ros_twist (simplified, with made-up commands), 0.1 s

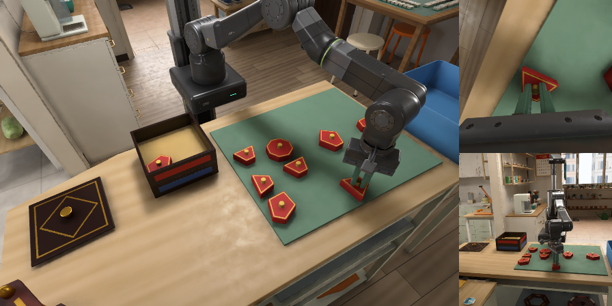R 794 107 45, 0 0 -100, -81 -58 0, 13. Base. Camera 1037 -361 616, -64 28 -72, 45 89 -6

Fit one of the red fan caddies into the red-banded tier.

twist: {linear: {x: 0.000, y: 0.000, z: 0.040}, angular: {x: 0.00, y: 0.00, z: 0.00}}
gripper: {position: 0.000}
cmd_vel: {linear: {x: 0.000, y: 0.000}, angular: {z: 0.00}}
